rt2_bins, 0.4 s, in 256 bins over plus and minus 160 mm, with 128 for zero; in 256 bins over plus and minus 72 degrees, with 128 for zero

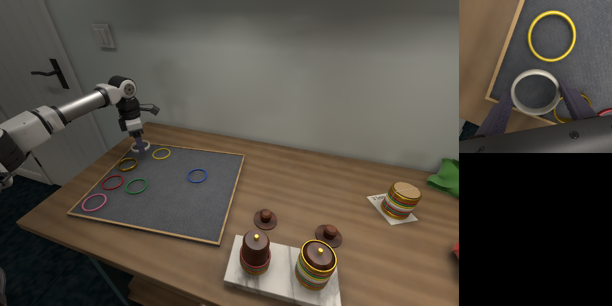R 828 235 53, 1 1 -100, -70 -72 -1, 68. Base. Camera 285 -335 538, 75 29 -60, 34 -94 -2

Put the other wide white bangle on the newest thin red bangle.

0 90 56 146 128 128 128 116 128 128 128
